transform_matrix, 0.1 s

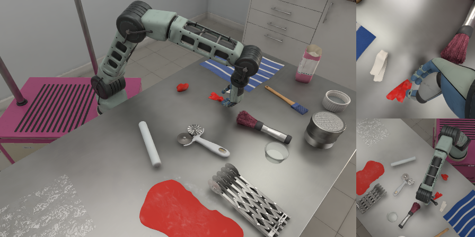R 812 -315 42, -50 57 -65, 42 -49 -76, 21, tips 13 23 104, 17 56 105, 3 56 105, -11 55 102, -23 57 92. Camera 626 -1106 697, -1 71 -71, 100 1 0
matrix: 0.753 0.425 -0.503 0.812 0.658 -0.491 0.571 -0.315 -0.004 -0.761 -0.649 0.042; gripper: 0.021; thumb: 0.013 0.023 0.104; index: 0.017 0.056 0.105; middle: 0.003 0.056 0.105; ring: -0.011 0.055 0.102; little: -0.023 0.057 0.092

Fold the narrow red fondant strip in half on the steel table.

matrix: 0.753 0.487 -0.442 0.810 0.658 -0.564 0.499 -0.317 -0.007 -0.667 -0.745 0.056; gripper: 0.020; thumb: 0.013 0.023 0.105; ring: -0.011 0.056 0.102; little: -0.023 0.058 0.092
